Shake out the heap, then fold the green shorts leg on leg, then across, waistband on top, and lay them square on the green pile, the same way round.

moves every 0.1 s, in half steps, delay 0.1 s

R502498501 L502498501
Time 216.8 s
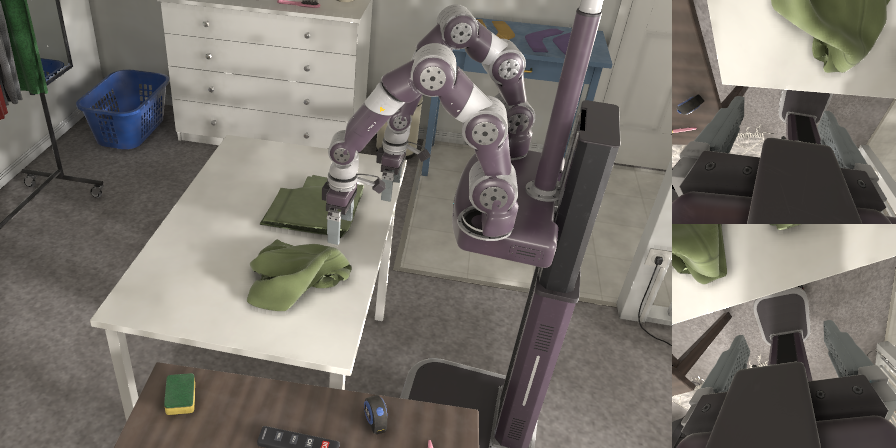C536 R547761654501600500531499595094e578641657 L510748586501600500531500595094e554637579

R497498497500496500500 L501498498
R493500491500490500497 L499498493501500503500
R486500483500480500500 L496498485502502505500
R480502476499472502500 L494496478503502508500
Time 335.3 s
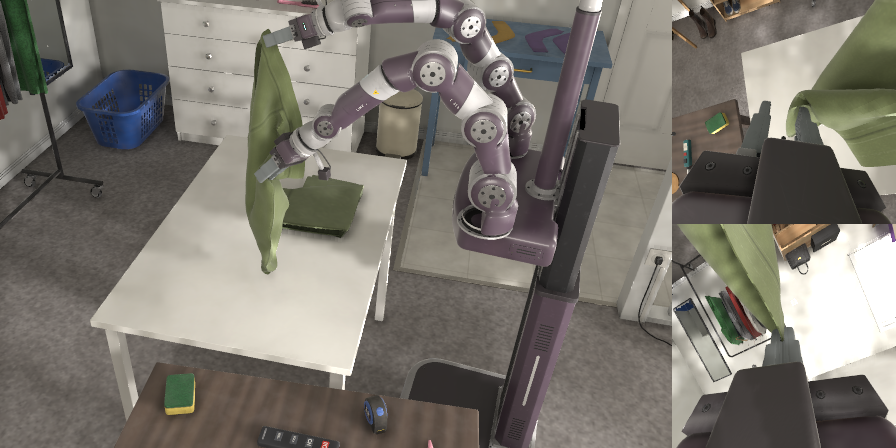C536 R462649639410542515472475407003e581635650 L463721601434574514550528582048e555635581

R501496492e494504498 L533514510511494505500e546542494
R505496498e497502501 L532508507509496508500e557554489
R505496498e498504499 L533510505509496508500e550552489
Re497504497 L532518503509496510500e543542492
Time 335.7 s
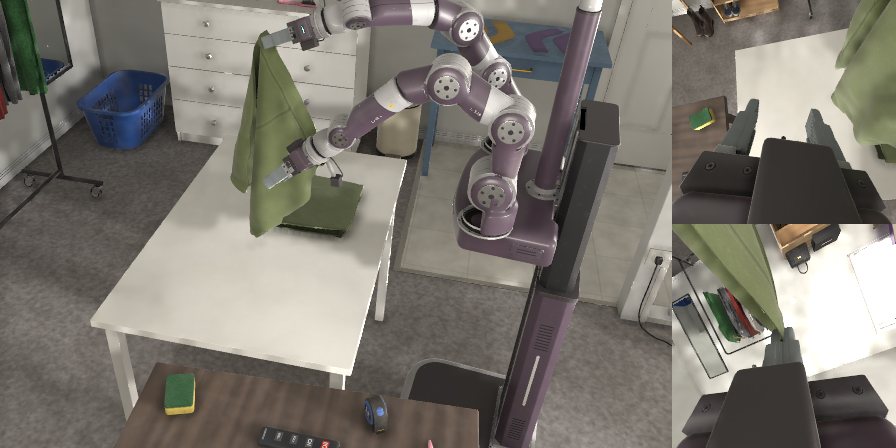C536 R461649637410541516473476407003e579636648 L469724603430569517545524586061e563642580

L535522509513496516500e533524494
L540524517517498522500e519508502
Re500496500 L543522521519500526500e505500504
L544520519521500527500e497508507
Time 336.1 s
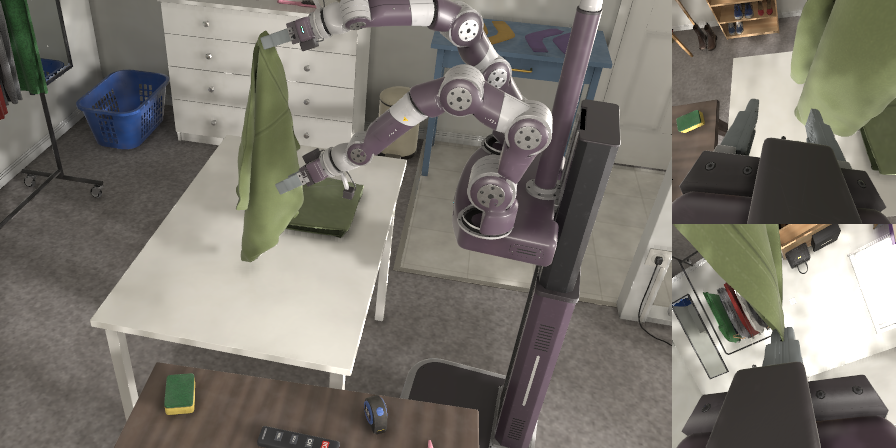C536 R461649637410541516473476407003e579636648 L476728605421557522540520590061e571647579

L545522517521502527500e490520509
L543520516520502528500e479526513
L540520517520502528500e471532516
L539520517520502528500e466542518
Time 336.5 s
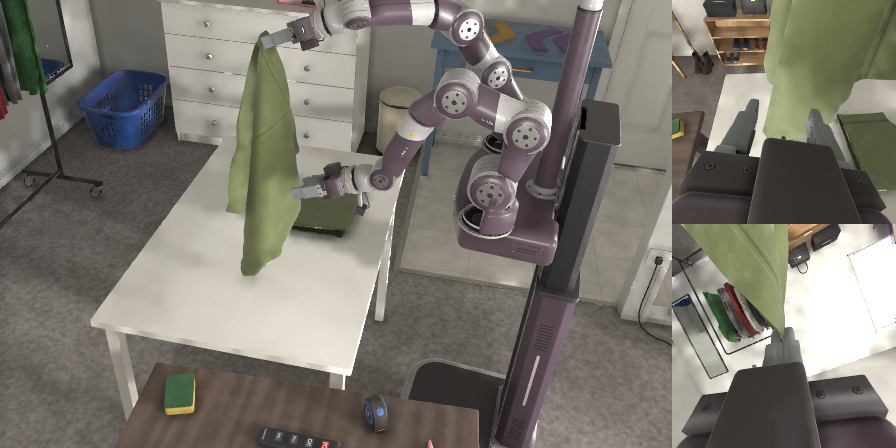C536 R461649637410541516473476407003e579636648 L485733609412537530537514592061e569650581

L540522517523504527500e458552521
L540520517523506527500e455558524
L540520517523506527500e452568525
Re498506499 L538518514522506525500e460572527
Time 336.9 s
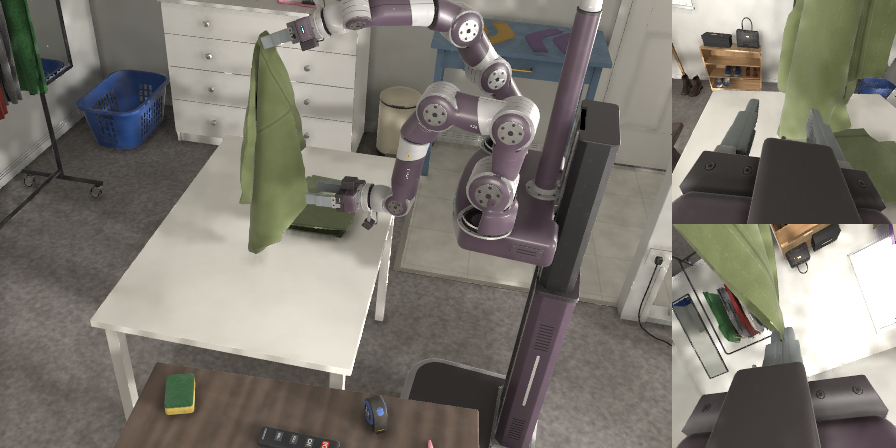C536 R461649637410541516473476407003e579636648 L493737612408514536537506593061e562660585

L532514512517506520500e467562521
Re498494499 L525510508513504516500
L513506506507502509500
L506500502
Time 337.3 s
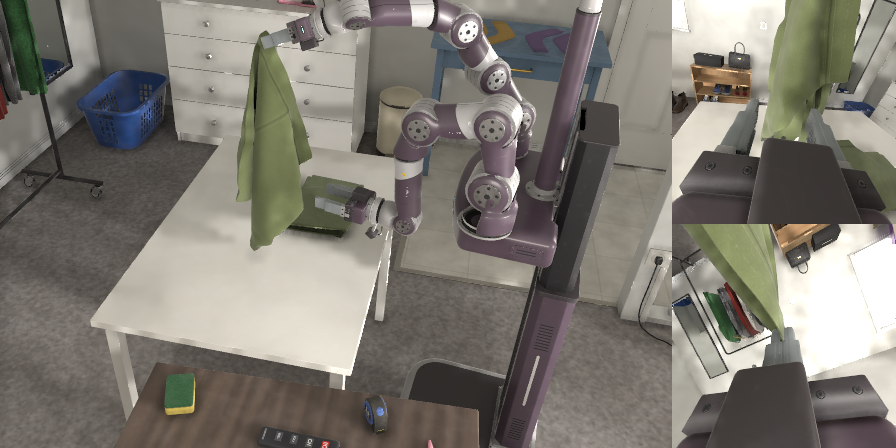C536 R461649637410541516473476407003e579637648 L498740615408497540540500592061e555672590

hold
hold
hold
hold
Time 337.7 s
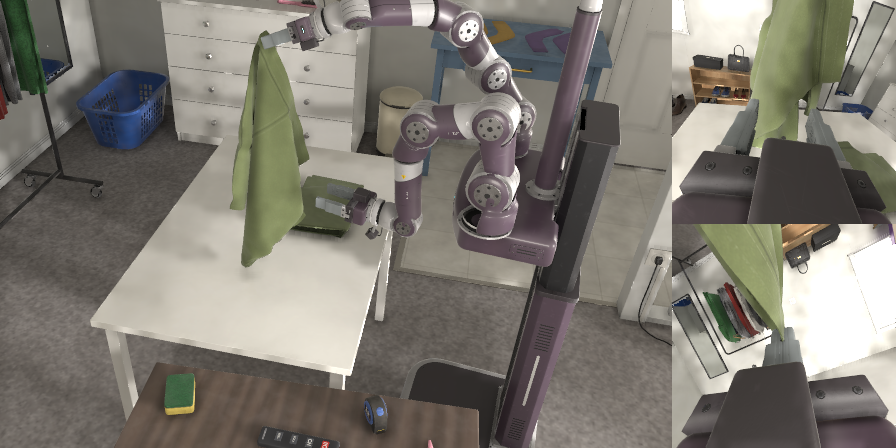C536 R461649637410541516473476407003e579636648 L498740615408497540540500592061e555674590

hold
R504496502
L502500501
hold
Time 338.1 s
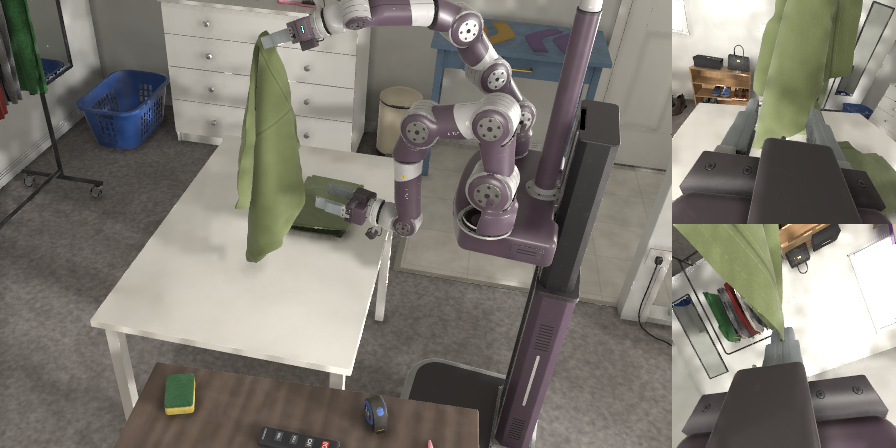C536 R461649637410541516473476407003e579636648 L498740615408497540540500592061e555674590

hold
L503498499
hold
hold
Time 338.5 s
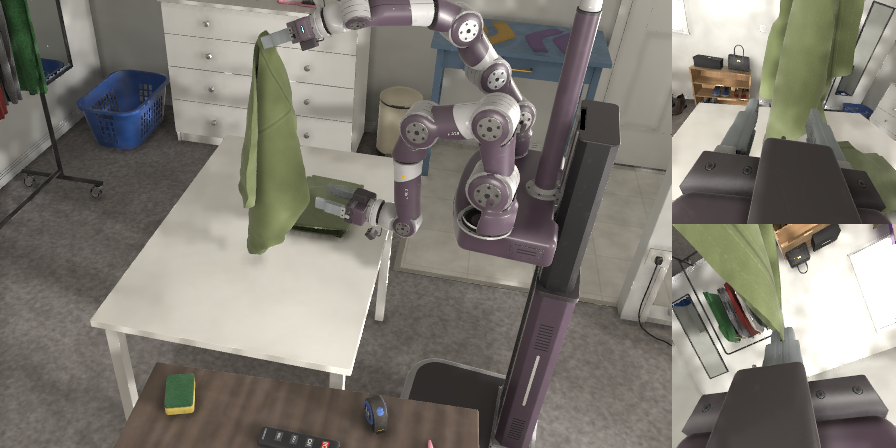C536 R461649637410541516473476407003e579636648 L498740614408497540540500592061e554674590

hold
hold
hold
hold
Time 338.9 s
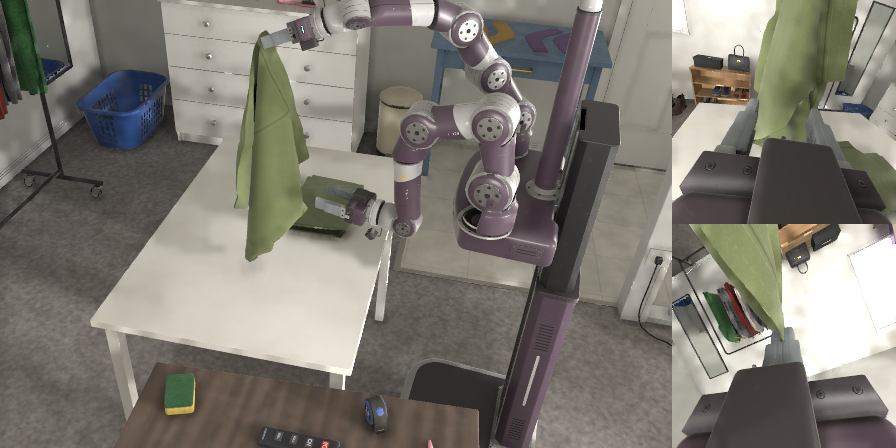C536 R461649637410541516473476407003e579636648 L498740614408497540540500592061e554674590

hold
hold
hold
hold
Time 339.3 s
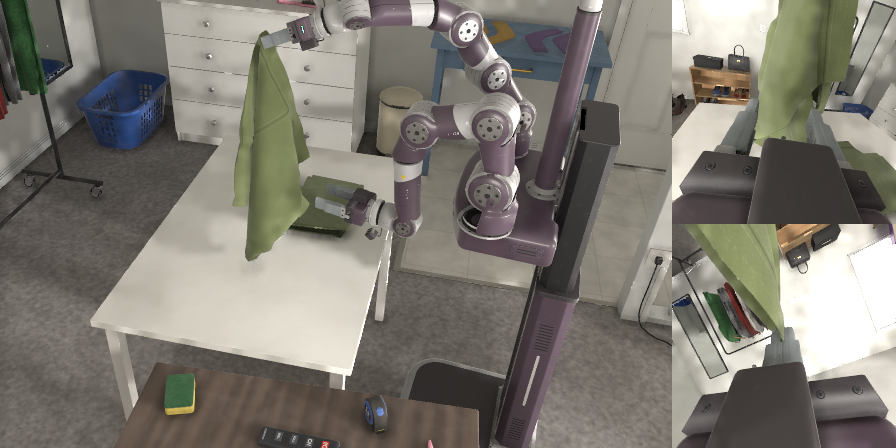C536 R461649637410541516473476407003e579636648 L498740614408497540540500592061e554674590

hold
hold
hold
hold
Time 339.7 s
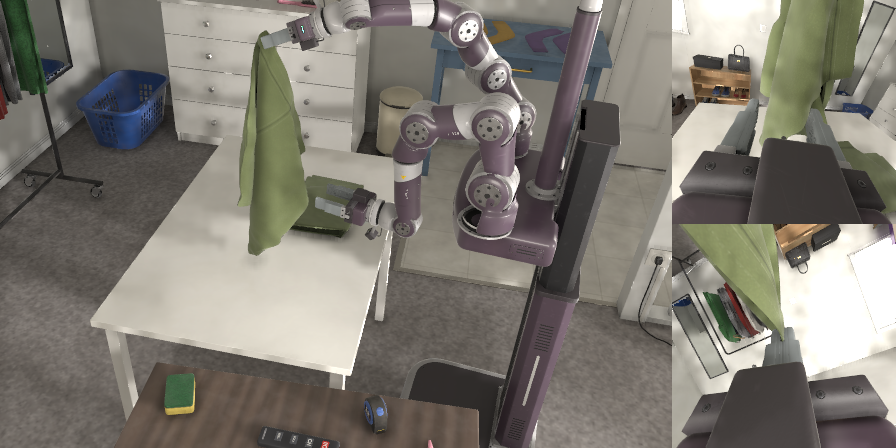C536 R461649637410541516473476407003e579636648 L498740614408497540540500592061e554674590

hold
hold
hold
hold
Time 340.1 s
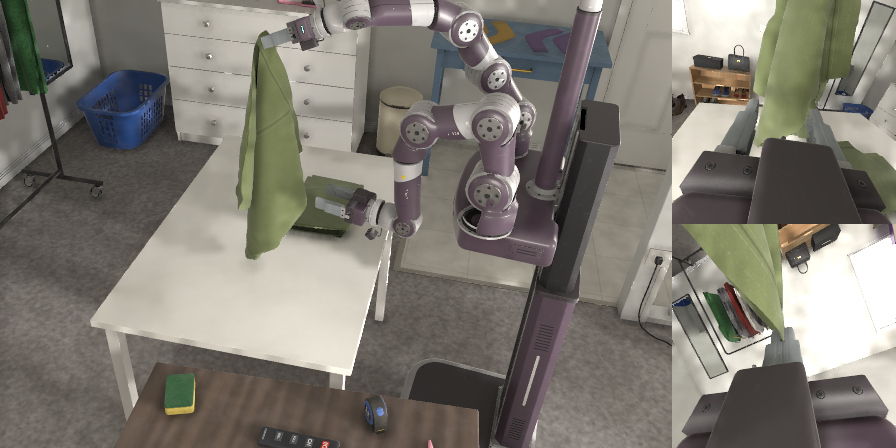C536 R461649637410541516473476407003e579636648 L498740614408497540540500592061e554674590

hold
hold
hold
hold
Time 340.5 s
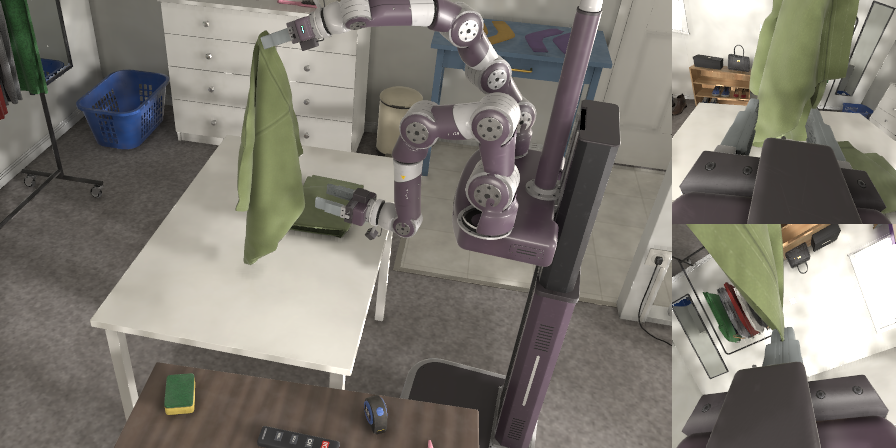C536 R461649637410541516473476407003e579636648 L498740614408497540540500592061e554674590

hold
hold
hold
hold
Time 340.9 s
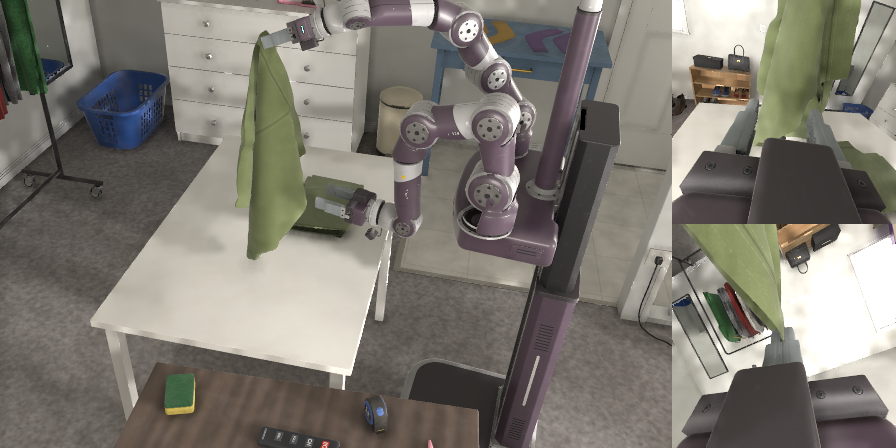C536 R461649637410541516473476407003e579636648 L498740614408497540540500592061e554674590

hold
hold
hold
hold
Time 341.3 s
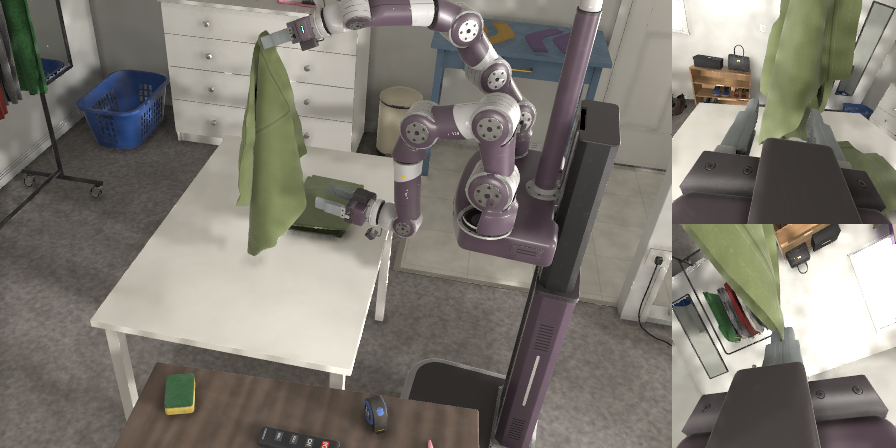C536 R461649637410541516473476407003e579636648 L498740614408497540540500592061e554674590

hold
hold
hold
hold
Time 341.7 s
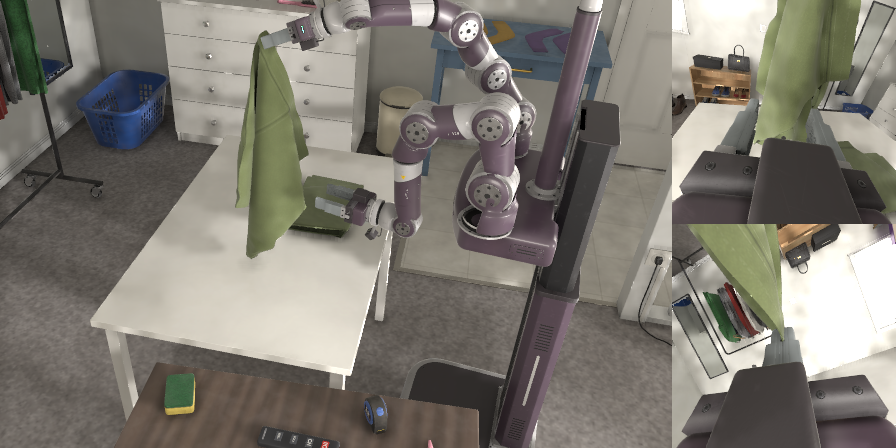C536 R461649637410541516473476407003e579636648 L498740614408497540540500592061e554674590

hold
hold
hold
hold
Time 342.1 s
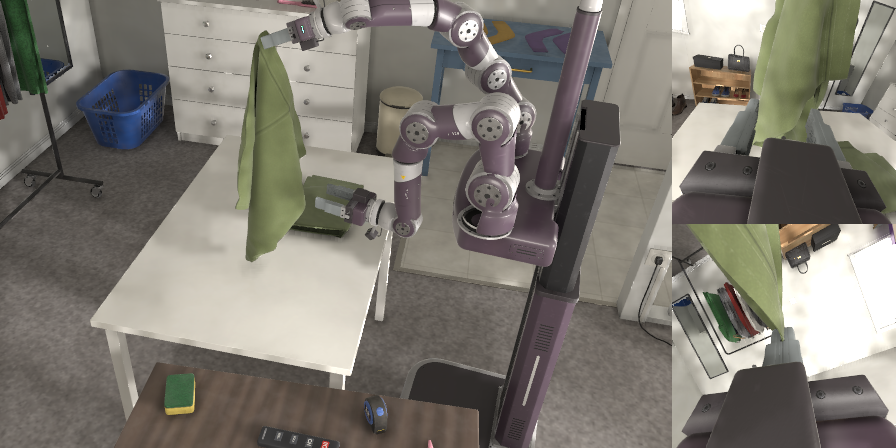C536 R461649637410541516473476407003e579636648 L498740614408497540540500592061e554674590

hold
hold
hold
hold
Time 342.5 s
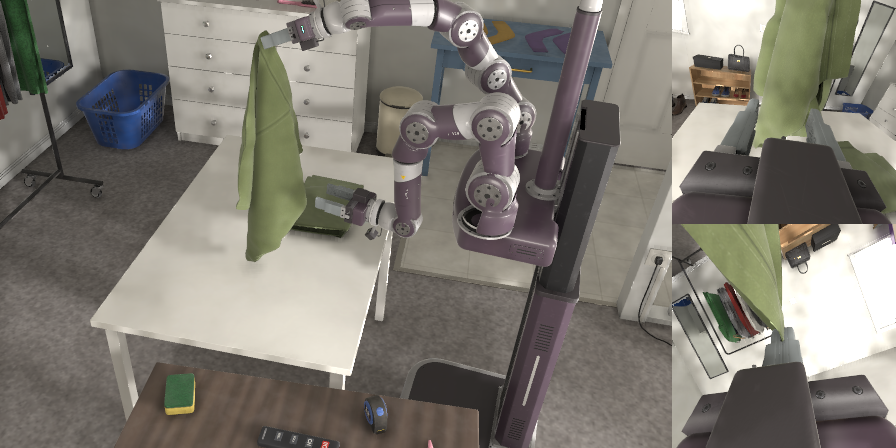C536 R461649637410541516473476407003e579636648 L498740614408497540540500592061e554674590

hold
hold
hold
hold
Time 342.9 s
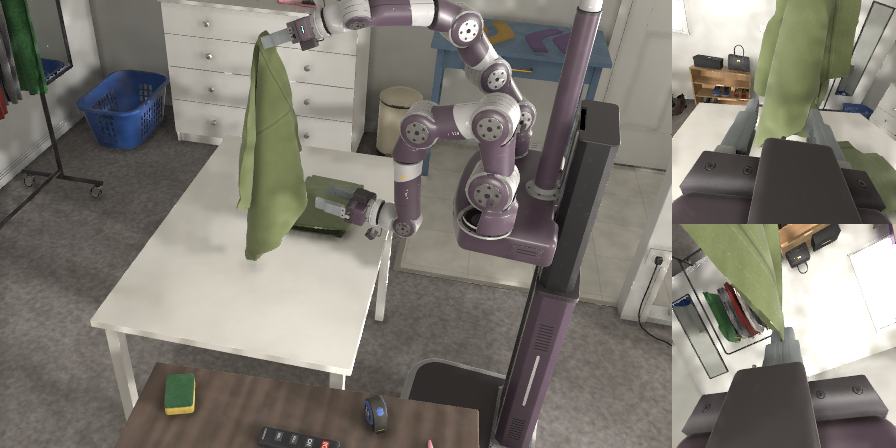C536 R461649637410541516473476407003e579636648 L498740614408497540540500592061e554674590

hold
hold
hold
hold
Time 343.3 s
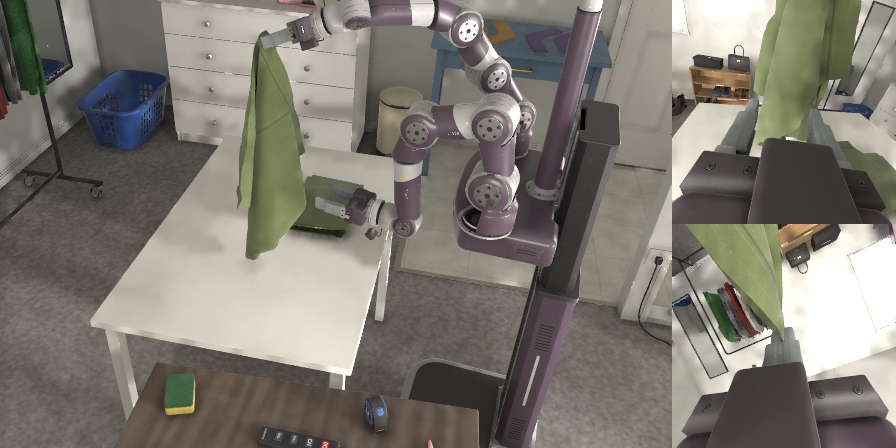C536 R461649637410541516473476407003e579636648 L498740614408497540540500592061e554674590

hold
hold
hold
hold
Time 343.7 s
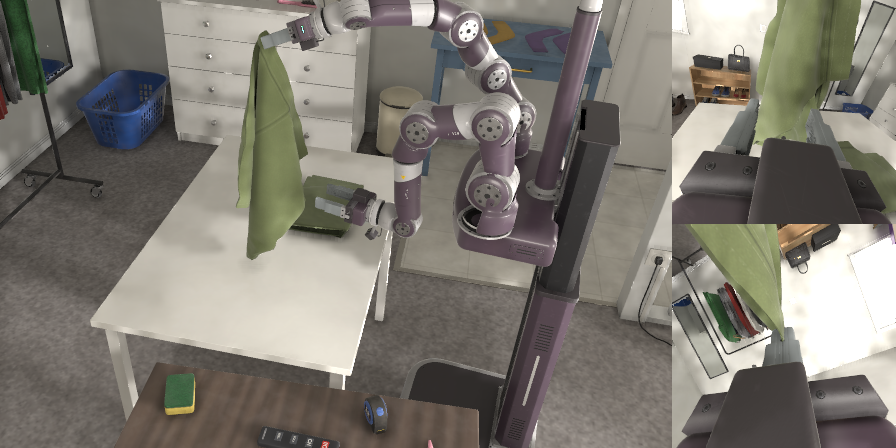C536 R461649637410541516473476407003e579636648 L498740614408497540540500592061e554674590

hold
hold
hold
hold
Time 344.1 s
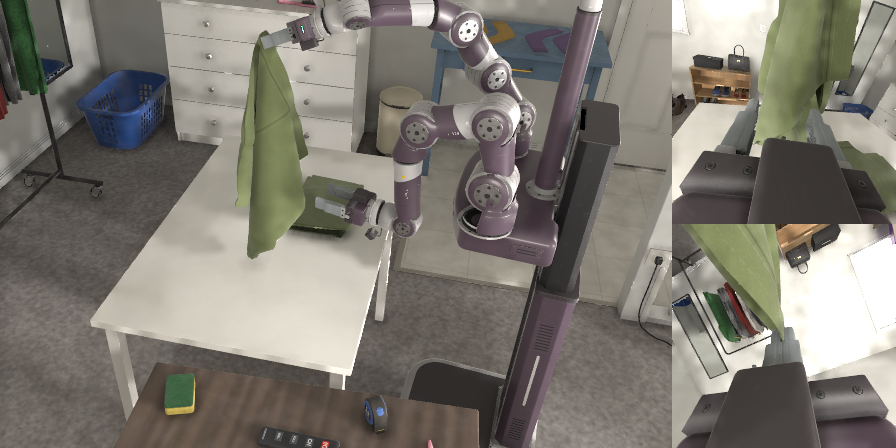C536 R461649637410541516473476407003e579636648 L498740614408497540540500592061e554674590

hold
hold
hold
hold
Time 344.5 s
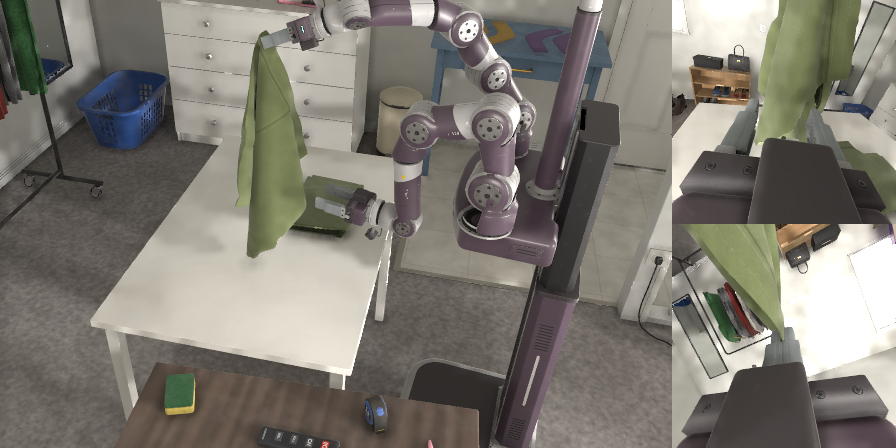C536 R461649637410541516473476407003e579636648 L498740614408497540540500592061e554674590

hold
hold
hold
hold
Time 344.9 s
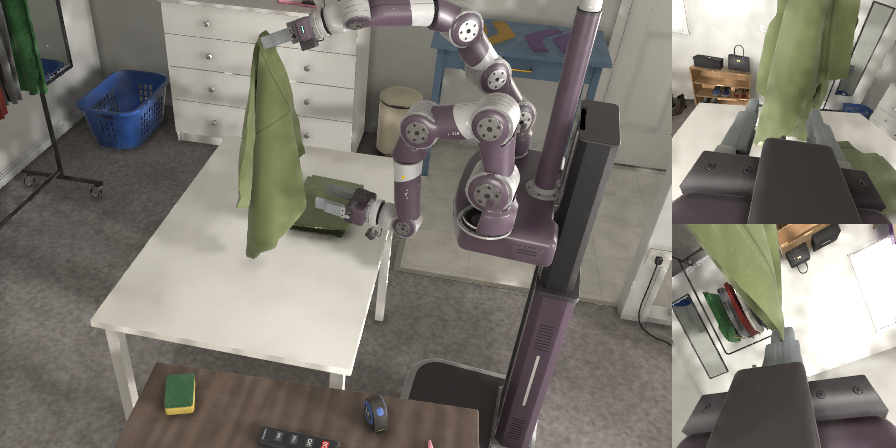C536 R461649637410541516473476407003e579636648 L498740614408497540540500592061e554674590

hold
hold
hold
hold
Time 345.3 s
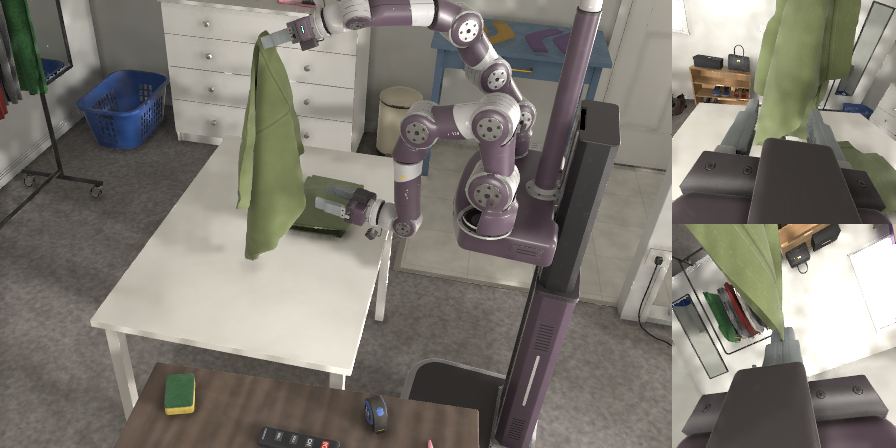C536 R461649637410541516473476407003e579636648 L498740614408497540540500592061e554674590

hold
hold
hold
hold
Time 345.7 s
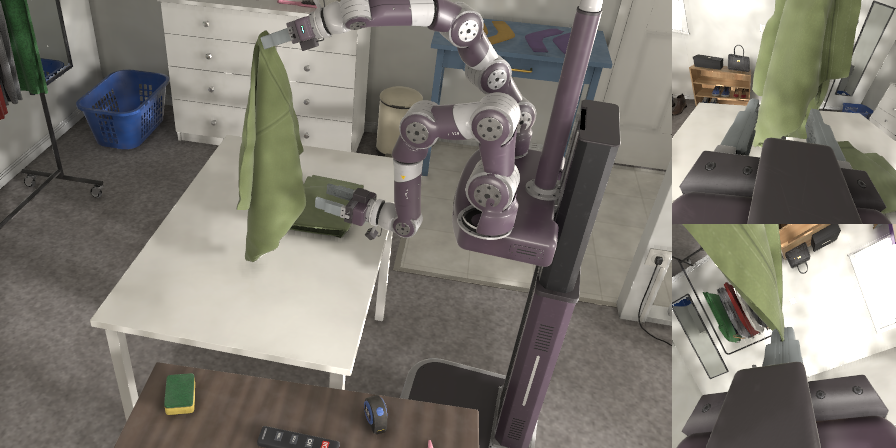C536 R461649637410541516473476407003e579636648 L498740614408497540540500592061e554674590

hold
hold
hold
hold
hold
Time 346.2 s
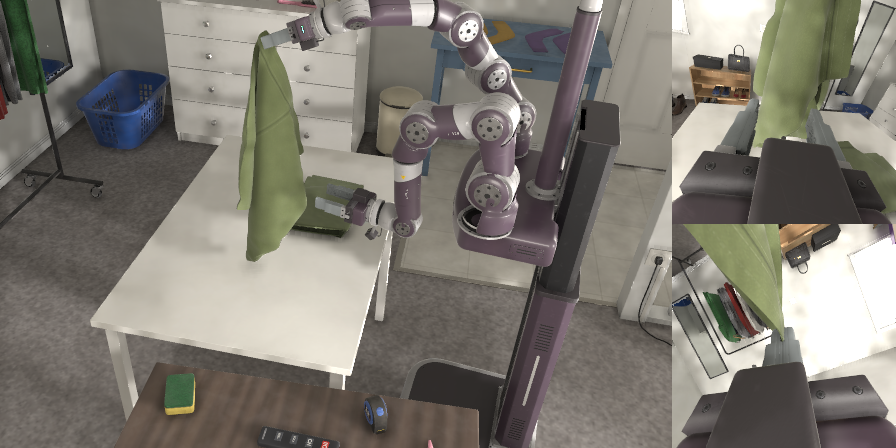C536 R461649637410541516473476407003e579636648 L498740614408497540540500592061e554674590

hold
hold
hold
hold
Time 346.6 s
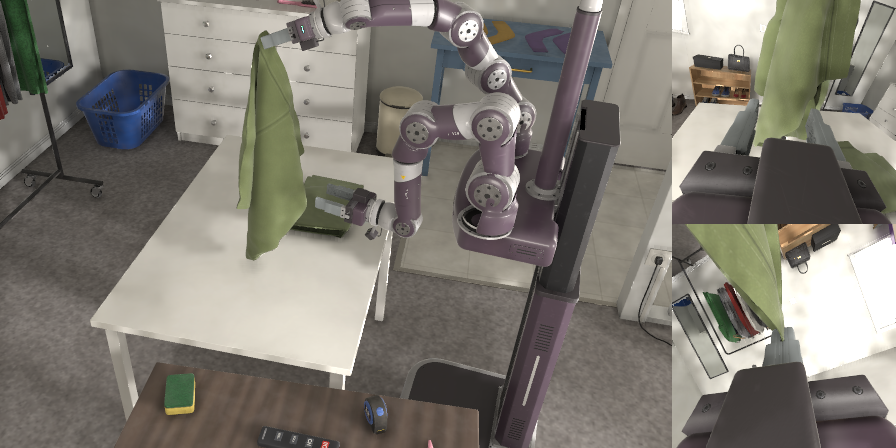C536 R461649637410541516473476407003e579636648 L498740614408497540540500592061e554674590

hold
hold
hold
hold
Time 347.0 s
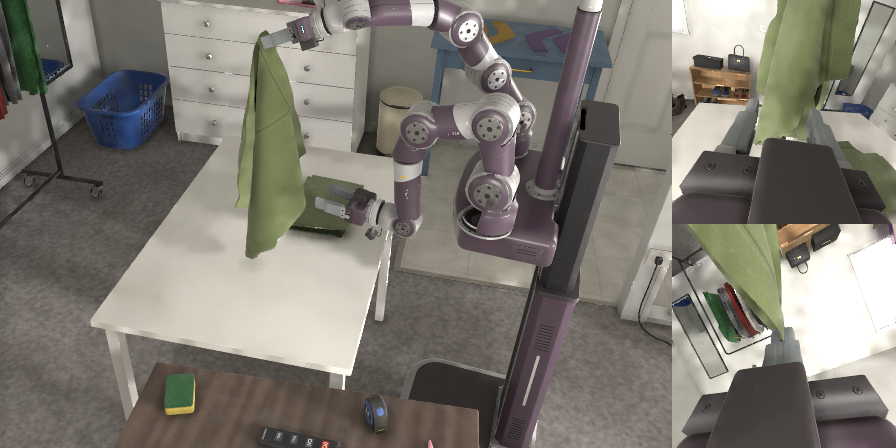C536 R461649637410541516473476407003e579636648 L498740614408497540540500592061e554674590

hold
hold
hold
hold
